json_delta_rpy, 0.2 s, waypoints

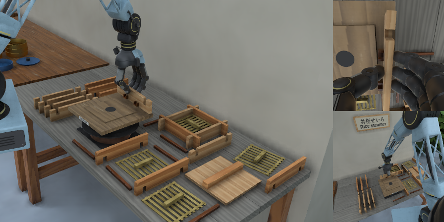R 627 219 191, 9 2 -100, 98 20 10, 9, tips 0 -18 175, 30 14 178, 0 14 178, -30 15 178. Base. Camera 79 -1117 847, 42 78 -46, 89 -44 6

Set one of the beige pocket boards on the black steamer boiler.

{"arm": {"position": {"x": -5.0, "y": 25.0, "z": -0.2}, "rotation": {"roll": 0.0, "pitch": 0.0, "yaw": 3.5}, "grip": 0.00, "thumb": {"thumb_x": 0.0, "thumb_y": 11.9, "thumb_z": -4.6}, "index": {"index_x": 0.0, "index_y": -6.3, "index_z": -2.1}, "middle": {"middle_x": 0.0, "middle_y": -6.4, "middle_z": -2.1}, "ring": {"ring_x": 0.0, "ring_y": -6.4, "ring_z": -2.2}}}
